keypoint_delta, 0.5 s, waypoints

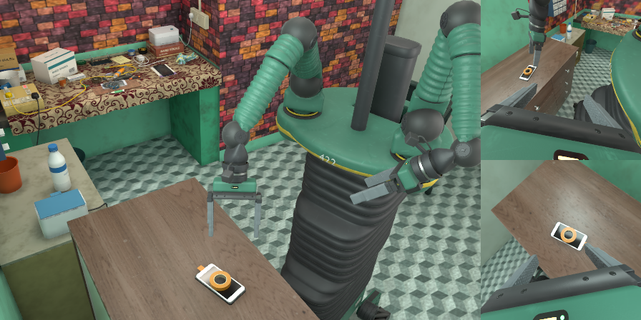R 6 848 853, 0 92 -39, -100 0 1, 108. L 337 719 883, -69 67 28, 52 20 83, 110. Base. Camera 1212, 2 58 81, 100 -3 0

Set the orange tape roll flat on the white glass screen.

R518475537501501504501502505 L500500500500500500500500500 B500500500
